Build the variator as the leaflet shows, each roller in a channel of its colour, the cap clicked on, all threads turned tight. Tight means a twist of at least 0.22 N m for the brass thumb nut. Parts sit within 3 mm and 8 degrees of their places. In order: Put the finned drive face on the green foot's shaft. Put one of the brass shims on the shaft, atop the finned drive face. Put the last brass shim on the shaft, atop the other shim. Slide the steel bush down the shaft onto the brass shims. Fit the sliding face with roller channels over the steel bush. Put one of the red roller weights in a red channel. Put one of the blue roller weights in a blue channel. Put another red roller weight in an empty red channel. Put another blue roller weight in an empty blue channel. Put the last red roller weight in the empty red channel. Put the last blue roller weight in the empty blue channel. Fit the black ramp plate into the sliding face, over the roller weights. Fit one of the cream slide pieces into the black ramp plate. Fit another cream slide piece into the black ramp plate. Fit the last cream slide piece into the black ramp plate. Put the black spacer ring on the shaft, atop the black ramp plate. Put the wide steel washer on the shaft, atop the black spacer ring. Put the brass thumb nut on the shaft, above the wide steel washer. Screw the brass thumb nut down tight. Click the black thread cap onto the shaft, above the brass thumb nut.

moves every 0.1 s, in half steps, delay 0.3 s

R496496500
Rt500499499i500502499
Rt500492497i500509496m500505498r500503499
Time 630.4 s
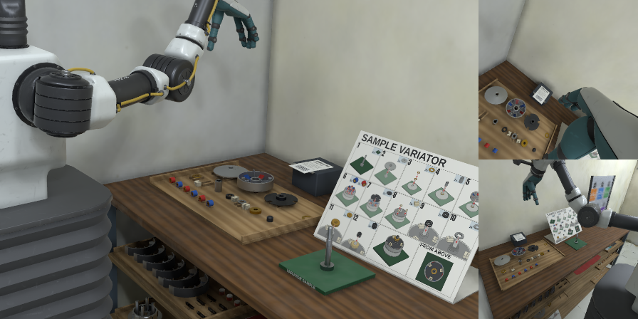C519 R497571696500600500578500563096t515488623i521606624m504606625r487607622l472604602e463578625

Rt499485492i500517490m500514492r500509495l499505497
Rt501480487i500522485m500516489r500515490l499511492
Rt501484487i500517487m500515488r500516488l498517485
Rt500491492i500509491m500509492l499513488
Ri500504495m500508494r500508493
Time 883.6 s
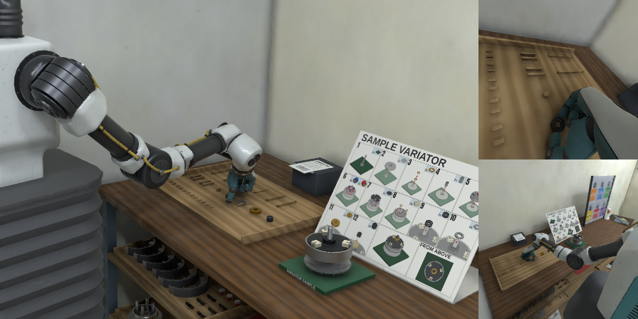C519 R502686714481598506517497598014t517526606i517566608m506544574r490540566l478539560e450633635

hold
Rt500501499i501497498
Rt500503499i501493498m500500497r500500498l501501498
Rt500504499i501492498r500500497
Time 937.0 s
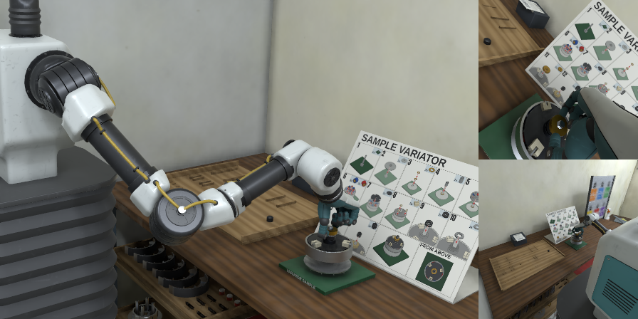C519 R559663609502600503571497571016t517525607i517568608m507543566r491540559l479540553e471635559

R494498502500598500500m500501499r500501499l500501499
R494498502498598502500
R494498502498598502500
R496496502498598502500m500501499r500502499
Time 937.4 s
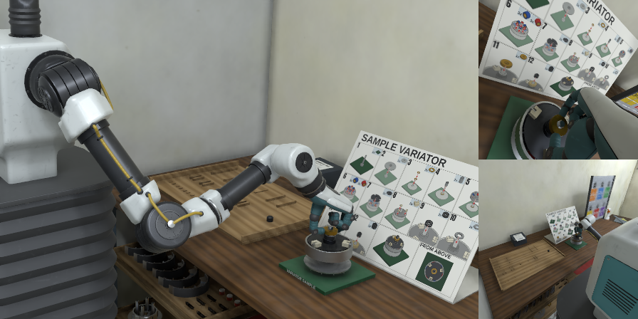C519 R559663609503600502598497521016t517525607i518568608m507543564r490541557l478541552e466642569

R496496502498598502500
R496496504498598502500
R496496504498598502500
R494496504498586502500
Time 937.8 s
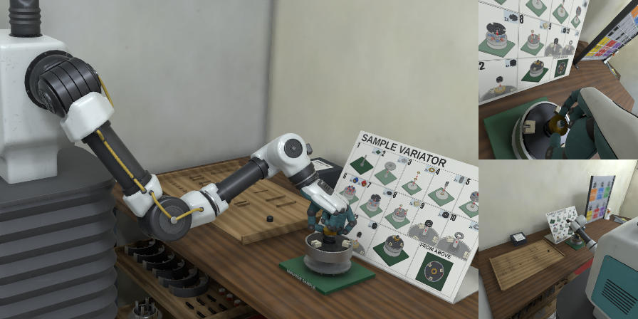C519 R559663608503600500590497457016t517525606i518567608m507545563r490542556l478542551e466645589

R494496504500568502500
R496496502500542502500
hold
hold
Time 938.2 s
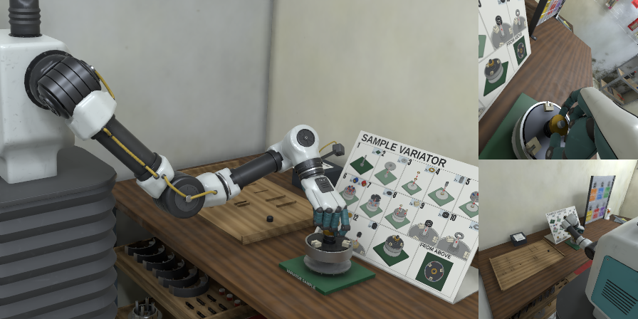C519 R558663609503600498542497409016t517525606i518567608m507545562r490543556l478542551e474635606

R496496502
hold
hold
hold
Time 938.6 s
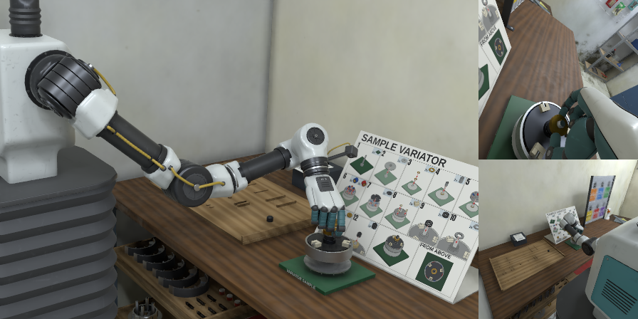C519 R558663609501600498530498405016t517525606i518567608m507545562r490543556l478542551e475633608

R496498502
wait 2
R496496502t502506498i501493498
R496496502500498500500t500502499i500498499
R496496502500480500500t500499500i500501500
R498496502500458500500t499496501i500503500
R498498500500428500500t499494500i500504500m500500501
R498498498500408500500i499504500m500499505r500499502l500500503
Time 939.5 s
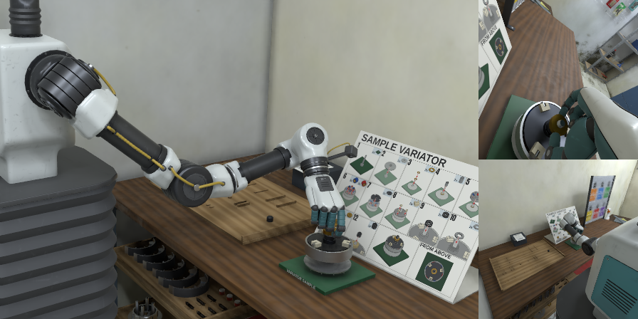C519 R558663609501600498531498405017t518525607i517569608m507545562r490543556l478542551e475633608

R498496496500396498500i499503499m500499506r500498506l500499504
R500494498500392498500i499501500m500500506r500498504l501498506
R500494500500390498500m500500506r500499506
R500496500500392498500t500501500m500499505r500499505l500500502
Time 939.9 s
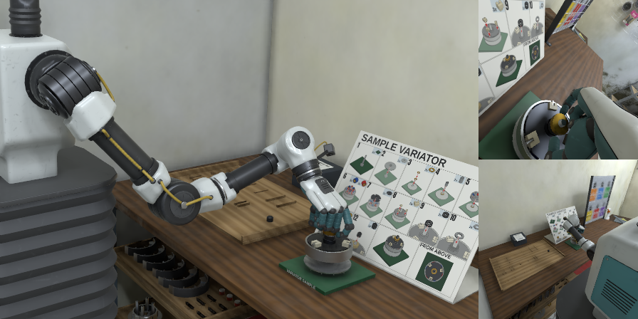C519 R558663609501600499574498432025t517519607i517574608m507544566r490542557l478542553e469641600

R500496500500392498500m500499504l500500502
R500496502502392500500
R500494502502390500500r500500501
R500494502502392500500
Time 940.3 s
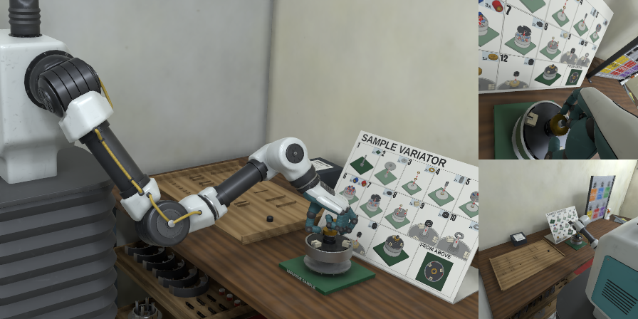C519 R559663609503600500600497509024t517520607i516574608m507543573r490540565l478540558e465644574

R500494500502396500500l500499501
R500494502502400500500t500502500i500496500
R500494502502402500500t501504500i501495500
R500496502502402500500t501505500i501495500
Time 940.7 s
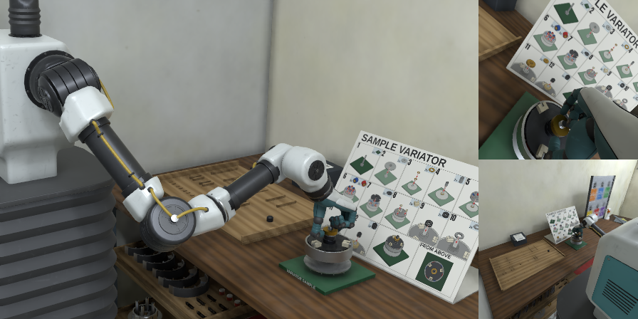C519 R559663609502600501574498567024t517520607i516574608m507543574r490540566l478540559e470637560

R500494502502410500500i501495500
R498494504502428500500t499498500i500499500
R496494504500454500500t499501498i500497498m500500499r500500499l501500499
R496496502500478500500t499506498i501494497m500500497r500500497l501500497
